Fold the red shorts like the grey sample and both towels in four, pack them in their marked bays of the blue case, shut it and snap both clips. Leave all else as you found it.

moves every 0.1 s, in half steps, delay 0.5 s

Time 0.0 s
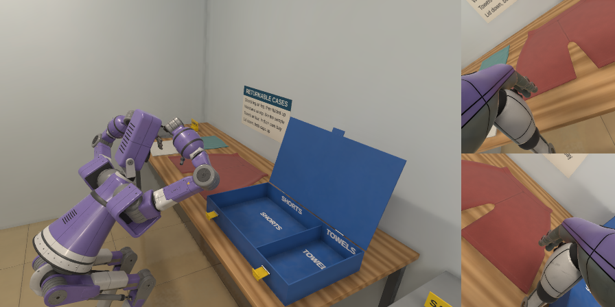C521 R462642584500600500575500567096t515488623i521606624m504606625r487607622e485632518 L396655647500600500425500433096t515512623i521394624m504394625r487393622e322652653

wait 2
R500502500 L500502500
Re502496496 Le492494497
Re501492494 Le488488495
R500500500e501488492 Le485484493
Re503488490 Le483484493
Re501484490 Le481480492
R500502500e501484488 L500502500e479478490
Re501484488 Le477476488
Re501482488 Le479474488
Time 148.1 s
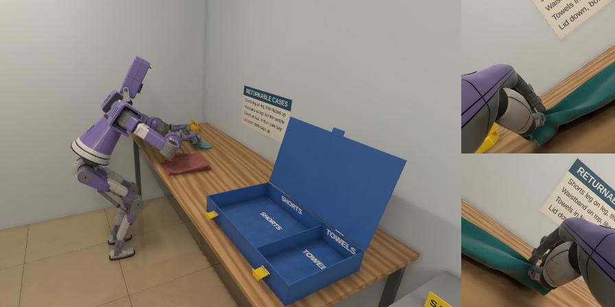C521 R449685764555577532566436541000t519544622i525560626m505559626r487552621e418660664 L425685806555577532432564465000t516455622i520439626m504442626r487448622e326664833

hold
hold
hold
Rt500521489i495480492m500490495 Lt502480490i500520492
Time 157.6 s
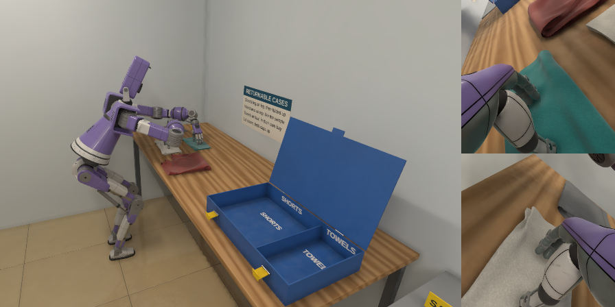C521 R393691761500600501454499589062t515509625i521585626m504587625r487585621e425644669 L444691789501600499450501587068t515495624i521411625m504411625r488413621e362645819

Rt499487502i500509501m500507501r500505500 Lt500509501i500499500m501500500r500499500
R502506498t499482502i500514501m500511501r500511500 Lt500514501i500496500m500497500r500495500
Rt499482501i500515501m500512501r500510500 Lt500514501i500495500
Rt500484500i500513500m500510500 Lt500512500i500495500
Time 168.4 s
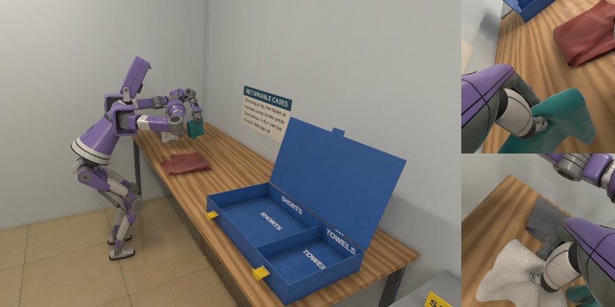C521 R399649757501600500465500594005t515540623i520560625m503559625r487554622e427623667 L441649794501600501439500579005t515461623i519441625m504442625r487447622e360625825

R539486487502528498500 L478486522500472498500r500501500
R537486489502528498500m501490496r500499500 L478486522500472498500t505471487
R538486493502528498500i501482493 L480486520500472498500t505470486
R536488497502526498500 L479488518502472498500i498518492
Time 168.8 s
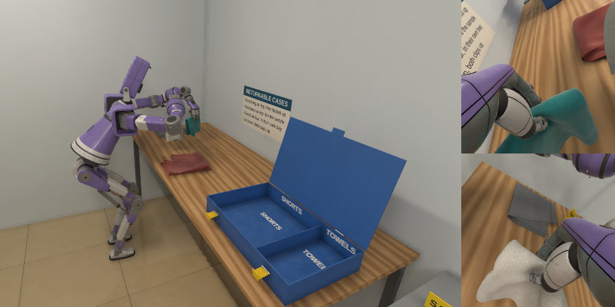C521 R408646753502600502485499599005t514540623i520559625m503559625r487554622e425621659 L436646799503600501424502565005t515462623i521441625m504441625r487447622e352625832

R534488499502526498500 L479488516502472496500m501511495r500502499
R532488501504528498500 L479488516500472496500
R531488505504530498500 L481488514498472498500
R531490507504528498500 L481490512498472498500
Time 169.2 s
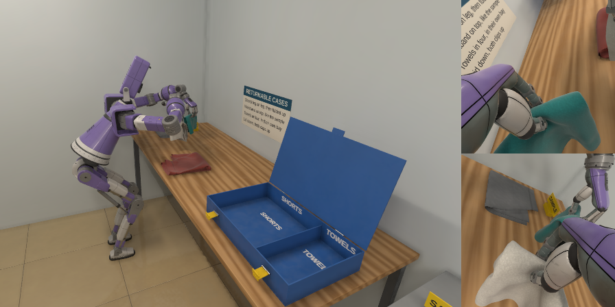C521 R416642750504600503506497600005t513540623i519559625m503560625r487554622e423619654 L431642804504600502412503547005t514462624i522442626m503441625r487447622e344623837

R533488507504528498500e505488508 L479490514500472496500
R533488507504528498500i497483493e503488512 L479488512500474496500
R531488507504530498500e503486512 L479488510500474496500
R531492509504528500500m501489496 L479490508500474498500
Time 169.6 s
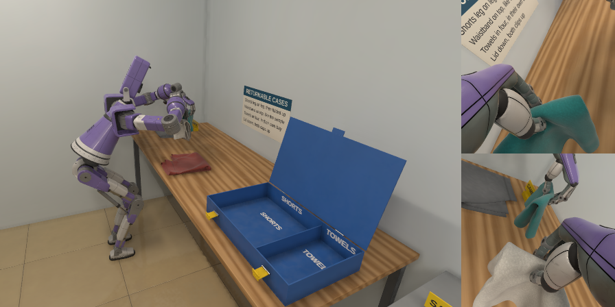C521 R424640749505600504525495597004t514540623i523558625m504560625r487554622e423618654 L427640808507600503404506528005t512462624i520442625m503441626r487447622e338622840

R533490511504528500500 L477490510498472496500
R533492511504528498500 L479492508498472496500
R533490511504530498500 L478490506500474496500
R533490513504530500500i498483493 L478490506500474498500e488486503
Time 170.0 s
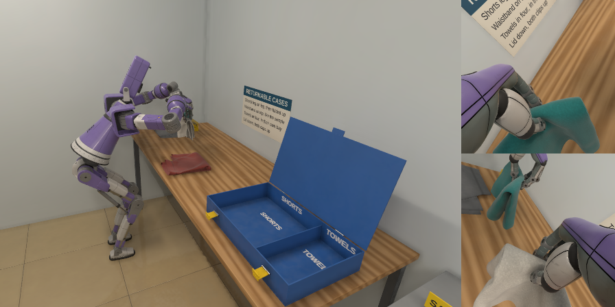C521 R431637751507600505545492589004t513540623i523558625m504560625r487554622e423616656 L423637811509600504401508508005t511462624i520442625m503441626r487447622e333621842

R533492513504528500500 L476492504500472498500e488484503
R533492515504528498500 L476492504498472496500
R531494515504528498500m500488495 L478492502498474496500
R532492517504528498500r501498499 L478492500500474496500
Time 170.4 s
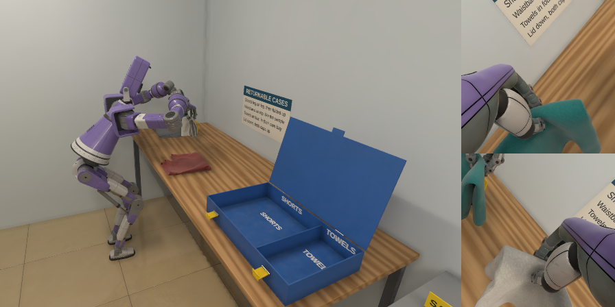C521 R437635753509599506562489578004t512540623i522557625m505560626r487554622e424614660 L418635812511599504401511488005t511462624i520442625m503441626r487447622e330620843

R531494515504526498500 L480494500500476498500
R521496510502518500500 L488496499500484498500
R506498503 L496498498500494500500
Rr500497499
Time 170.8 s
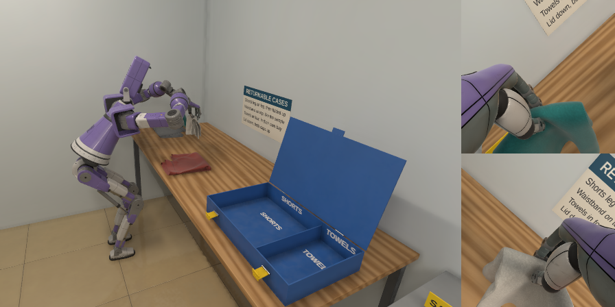C521 R445634756511599507577487562004t511540623i522557625m505560626r487555623e426613665 L413634813512599506406513469005t510462623i520442625m503441626r487447622e327617844

hold
hold
hold
B500499500
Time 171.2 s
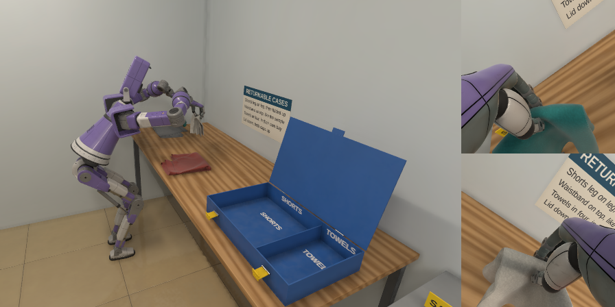C521 R451632759512599507587486547004t511540623i521557625m504560626r487555623e427611671 L410632814514599507413515454005t510462623i520443625m503441626r487447622e327616844

B499498500
B499497500
B500495500
B500494500
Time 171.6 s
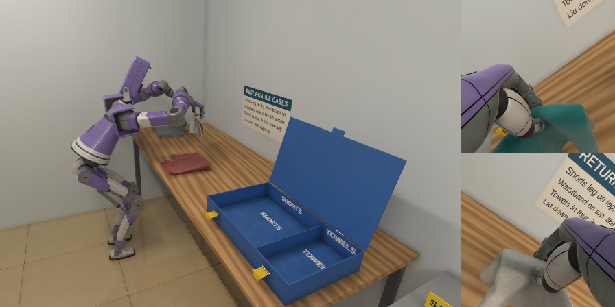C521 R451632759513599507587486547004t510540623i521557625m504560626r487555623e427611672 L410632813513599508413515454005t510462623i520443625m503441626r487447622e327616844

B500493500
B500492500
B500490500
B499489500
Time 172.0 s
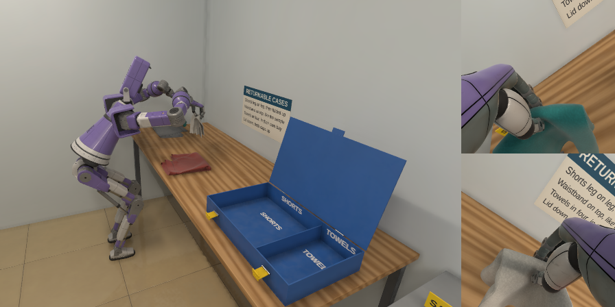C521 R451632759513599507587486547004t510540623i521557625m504560626r487555623e427611671 L410632813513599508413515454005t510462623i520443625m503441626r487447622e328616843

B499489500
B499487500
B499486500
L502500500 B499485500
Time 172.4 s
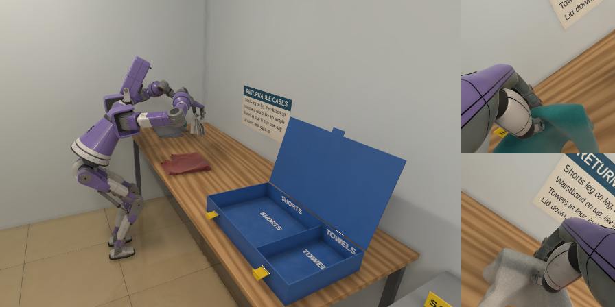C521 R452632756513599507587485547004t510540623i521557625m504560626r487555623e428611668 L411632810513599508413515454005t510462623i520443625m503441626r487447622e329616841

B500484500
B500483501
B499482501
B499480500
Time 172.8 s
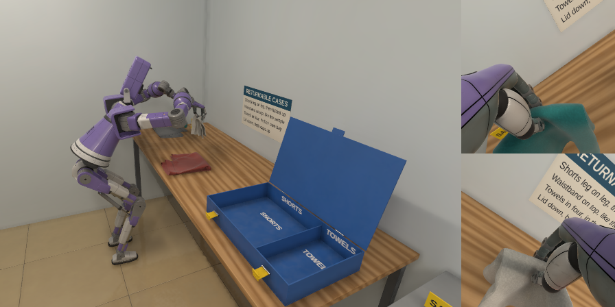C521 R454632752513599507587485547004t510540623i521557625m504560626r487555623e430611664 L413632806513599508413515454005t510462623i520443625m503441626r487447622e331616836

B499479500
B499478500
B499478500
B499477500
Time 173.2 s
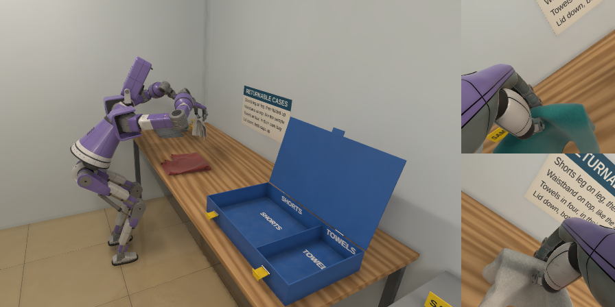C521 R457632746513599507587485547004t510540623i521557625m504560626r487555623e434611658 L416632800513599508413515454005t510462623i520443625m503441626r487447622e334616830

B499476500
B499474500
B498473500
B498472501
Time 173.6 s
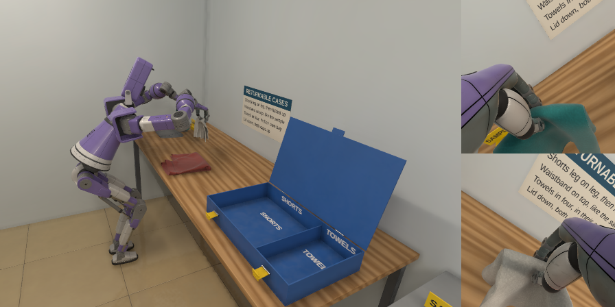C521 R461632738513599507587486547004t510540623i521557625m504560626r487555623e437611650 L420632792513599508413515454005t510462623i520443625m503441626r487447622e338616822

B499471501
B499471500
B499470500
B498469500
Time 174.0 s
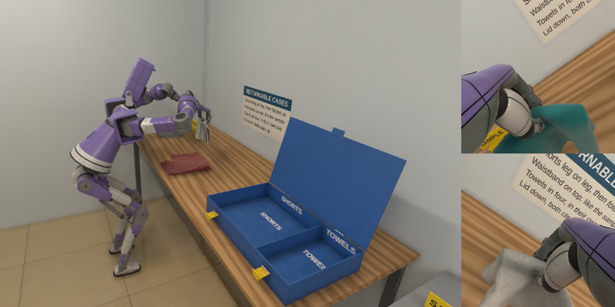C521 R465632728513599507587486547004t510540623i521557625m504560626r487555623e442611641 L424632783513599508413515454005t510462623i520443625m503441626r487447622e342616813

B498468500
B498467500
B499467501
B499465501
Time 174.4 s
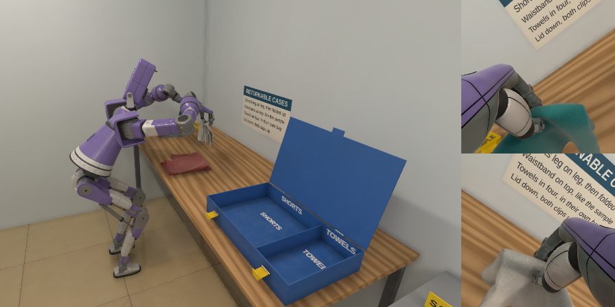C521 R470632718513599507587486547004t510540623i521557625m504560626r487555623e447611630 L429632772513599508413515454005t510462623i520443625m503441626r487447622e347616802

B499465500
B498464500
B498464500
B498462501
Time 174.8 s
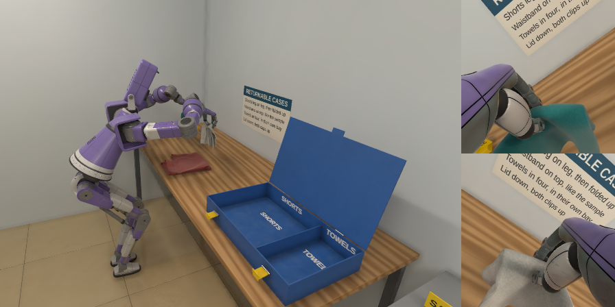C521 R476632705513599507587485547004t510540623i521557625m504560626r487555623e453611618 L435632759513599508413515454005t510462623i520443625m503441626r487447622e353616790

B498463500
B498462500
B498461500
B498461501
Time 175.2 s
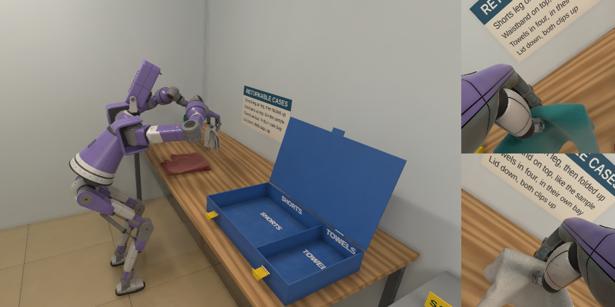C521 R483632692512599507587486547004t510540623i521557625m504560626r487555623e459611605 L442632746513599508413515454005t510462623i520443625m503441626r487447622e359616777

B498460501
B498460500
B499460500
B499460500
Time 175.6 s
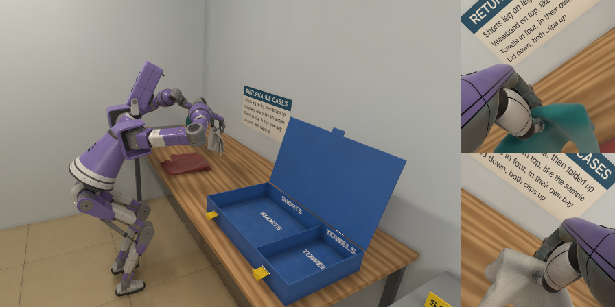C521 R489632678513599507587486547004t510540623i521557625m504560626r487555623e466611590 L448632732513599508413515453005t510462623i520443625m503441626r487447622e366616762

B498459501
B498459500
B498458500
B498458500
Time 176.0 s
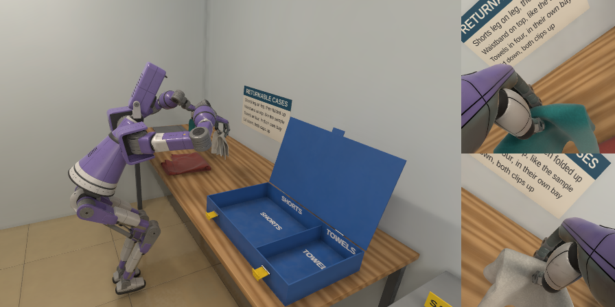C521 R497632663513599507587486548004t511540623i521557625m504560626r487555623e474611575 L456632717513599508413515453005t510462623i520443625m503441626r487447622e373616747

B498457501
B498457501
B498458500
B498458500
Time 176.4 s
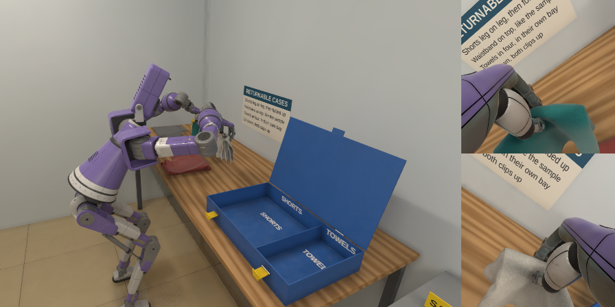C521 R504632647513599507587486548004t511540623i521557625m504560626r487555623e482611560 L463632701513599508413515453005t510462623i520443625m503441626r487447622e381616731

B498457500
B498457501
B498458501
B498458500
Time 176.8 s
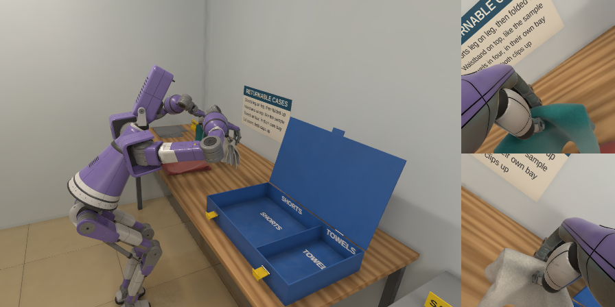C521 R512632632512599507587486548004t511540623i521557625m504560626r487555623e489611544 L471632685513599508413515453005t510462623i520443625m503441626r487447622e388616715

B498457500
B498457500
B498458501
B498458501
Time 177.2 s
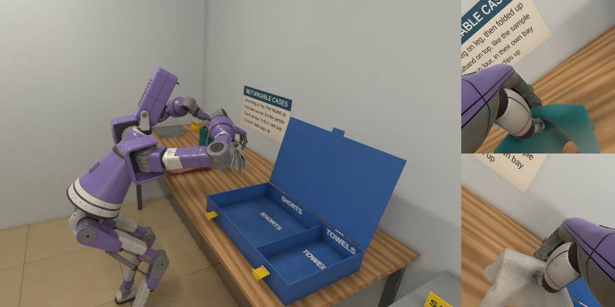C521 R520632615512599507587486548004t511540623i521557625m504560626r487555623e498611527 L479632669513599508413515453005t510462623i520443625m503441626r487447622e396616699

B498458500
B498458500
B498459500
B498459501
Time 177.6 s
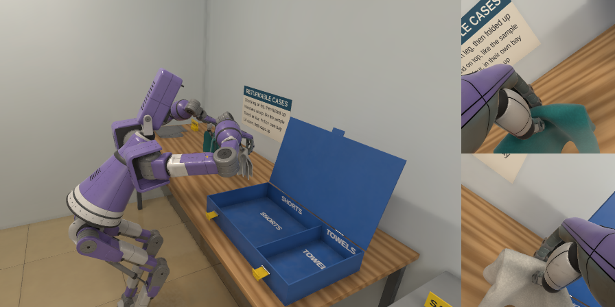C521 R528632599512599507587486548004t511540623i521557625m504560626r487555623e505611511 L487632653513599508413515453005t510462623i520443625m503441626r487447622e404616682

B498459500
B498459500
B498460500
B498460501
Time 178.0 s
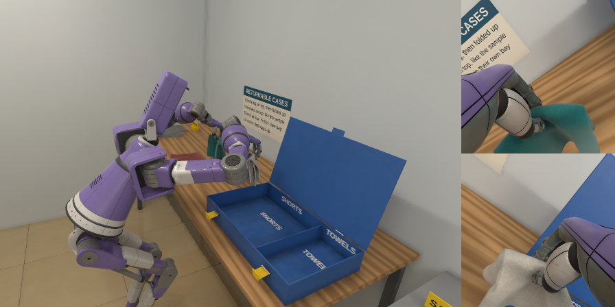C521 R536632583512599507587486548004t511540623i521557625m504560626r487555623e513611495 L495632637513599508413515453005t510462623i520443625m503441626r487447622e412616666

B498461501
B498461500
B498462500
B499463500
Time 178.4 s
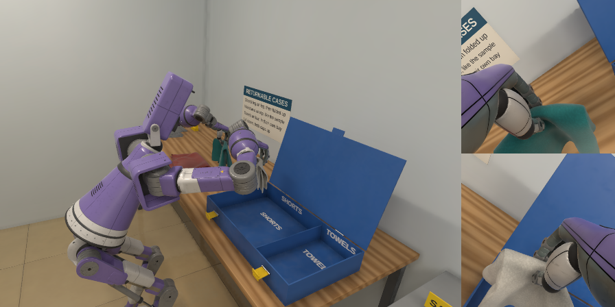C521 R544632568512599507586486548004t511540623i521557625m504560626r487555623e521611480 L502632621513599508413515453005t510462623i520443625m503441626r487447622e420616651

B499462501
B498463501
B498464500
B498465500
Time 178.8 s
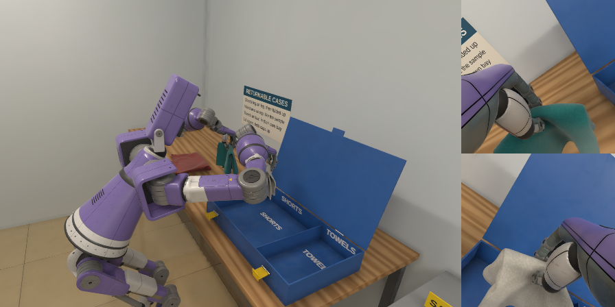C521 R551632553512599507586486548004t511540623i521557625m504560626r487555623e529611465 L509632606513599508413515453005t510462623i520443625m503441626r487447622e427616635

B498466500
B499466500
B499467500
B499467501
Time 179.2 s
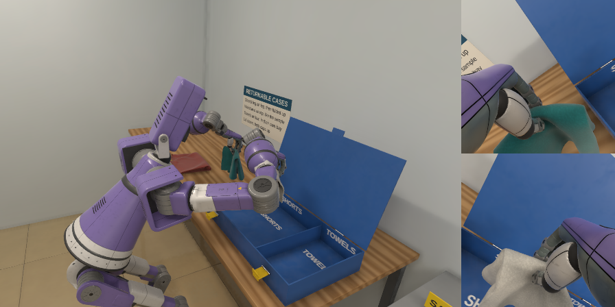C521 R558632539512599507586486548004t511540623i521557625m504560626r487555623e536611451 L517632592513599508413515452005t510462623i520443625m503441626r487447622e434616621

B498469501
B498470500
B498470500
B499471500
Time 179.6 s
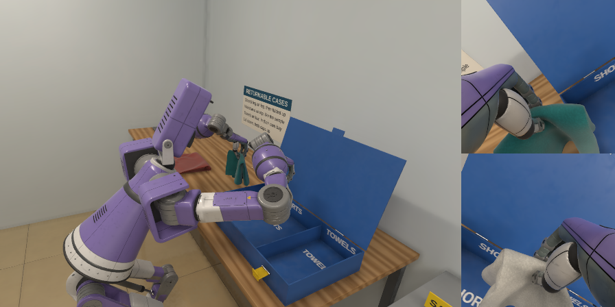C521 R565632526512599507586485548004t511540623i521557625m504560626r487555623e542611438 L523632579513599508413515452005t510462623i520443625m503441626r487447622e440616608

B499471500
B499473500
B499474500
B499475501
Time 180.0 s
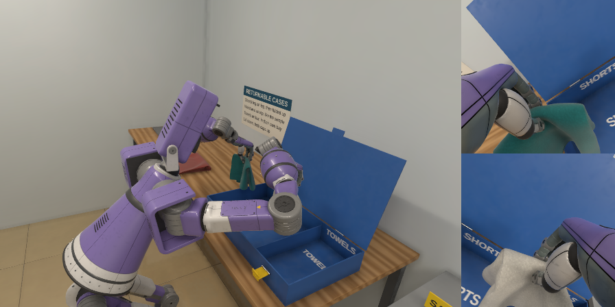C521 R570632514512599507586486549004t511540623i521557625m504560626r487555623e548611426 L529632567513599508413515452005t510462623i520443625m503441626r487447622e446616596

B499476501
B499477500
B499478500
B499479500
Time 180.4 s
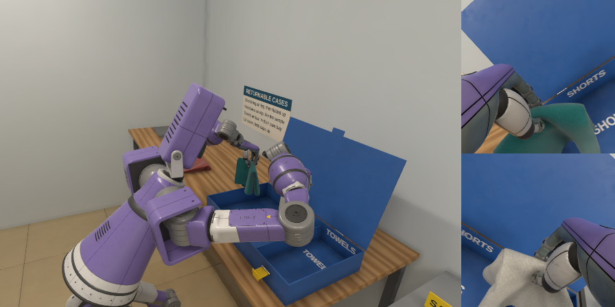C521 R576632503512599507586486548004t511540623i521557625m504560626r487555623e554611415 L534632556513599508413515452005t510462623i520443625m503441626r487447622e451616585

B499479500
B499480500
B499482500
B499483500
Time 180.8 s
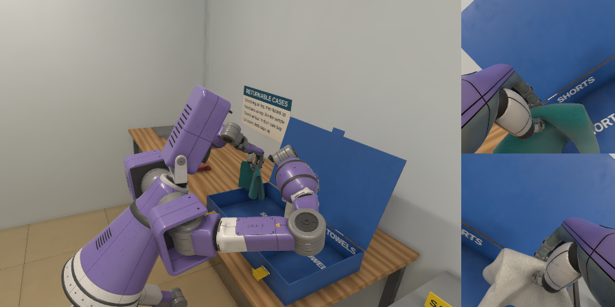C521 R581632494512599507586486549004t511540623i521557625m504560626r487555623e559611406 L539632547513599508413515452005t510462623i520443625m503441626r487447622e456616576

B499485500
B499486500
B499487500
B500488500
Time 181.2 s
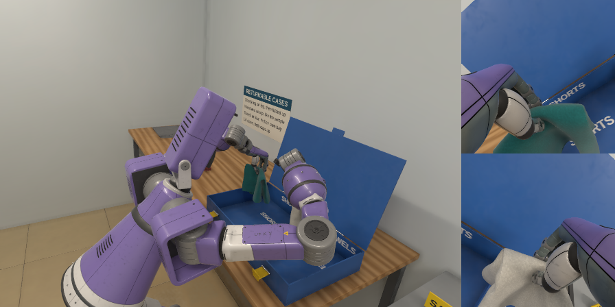C521 R585632486512599508586486549004t511540623i521557625m504560626r487555623e562611398 L543632539513599508413515452005t510462623i520443625m503441626r487447622e460616568

B500489500
B500490500
B499491501
B499492501
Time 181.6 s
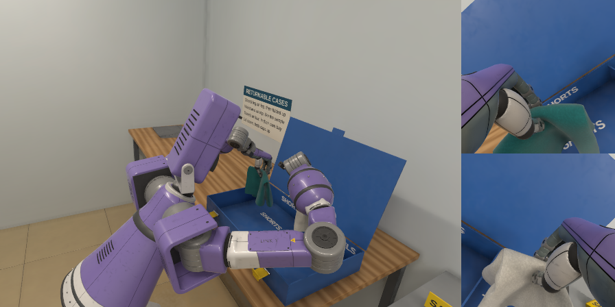C521 R587632480512599507586486549004t511540623i521557625m504560626r487555623e565611392 L545632534513599508413515452005t510462623i520443625m503441626r487447622e463616562

B499493500
B500495499
B500496500
hold
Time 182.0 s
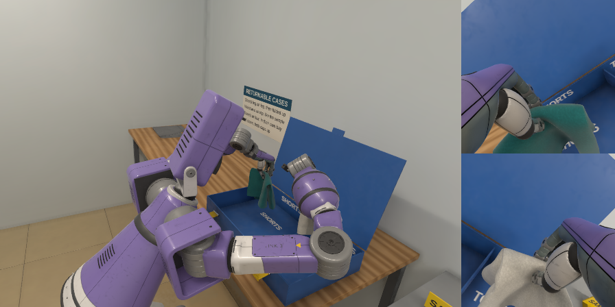C521 R590632476512599507586486549004t511540623i521557625m504560626r487555623e568611388 L548632529513599508413515452005t510462623i520443625m503441626r487447622e465616558

hold
hold
hold
hold
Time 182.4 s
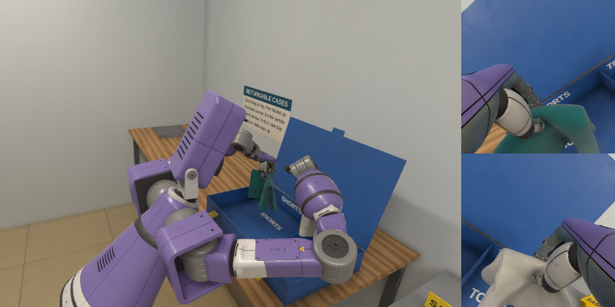C521 R591632473512599508586485549004t511540623i521557625m504560626r487555623e569611385 L549632527513599508413515452005t510462623i520443625m503441626r487447622e466616555

hold
hold
hold
hold
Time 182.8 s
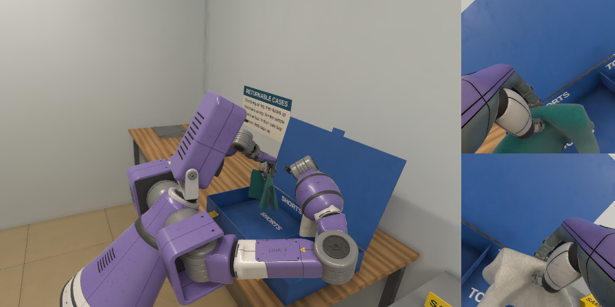C521 R591632473512599507586485549004t511540623i521557625m504560626r487555623e569611385 L549632526513599508414515452005t510462623i520443625m503441626r487447622e466616555

hold
hold
hold
hold
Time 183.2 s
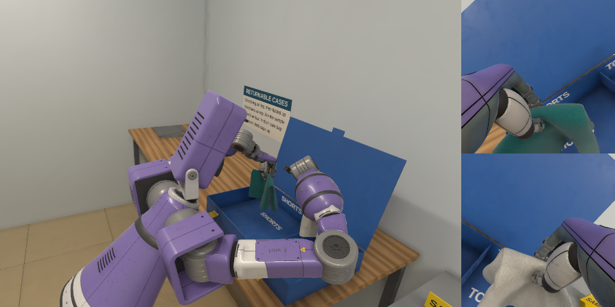C521 R591632473512599507586486549004t511540623i521557625m504560626r487555623e569611385 L549632526513599508414515452005t510462623i520443625m503441626r487447622e466616555

hold
hold
hold
hold
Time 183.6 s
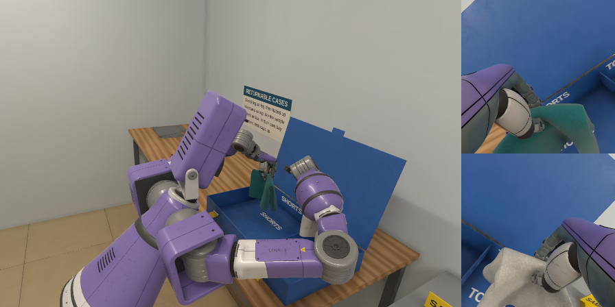C521 R591632473512599507586486549004t511540623i521557625m504560626r487555623e569611385 L549632526513599508414515452005t510462623i520443625m503441626r487447622e466616555

hold
hold
hold
hold
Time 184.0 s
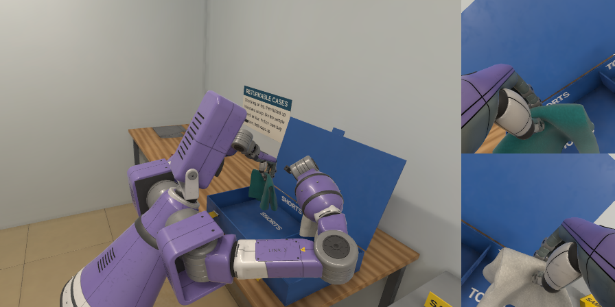C521 R591632473512599507586486549004t511540623i521557625m504560626r487555623e569611385 L549632526513599508414515452005t510462623i520443625m503441626r487447622e466616555

hold
R517506511502500498500
R534512519503500494500
R540518523503500494500
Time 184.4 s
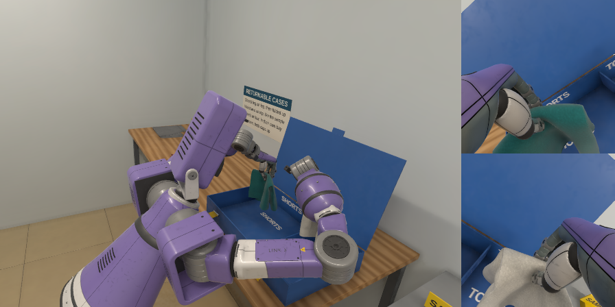C521 R591632473512599507586486549004t511540623i521557625m504560626r487555623e569611385 L549632526513599508414515452005t510462623i520443625m503441626r487447622e466616555

R538520523503500494500
R536522521503500494500
R534524517503500492500
R529526516503500492500
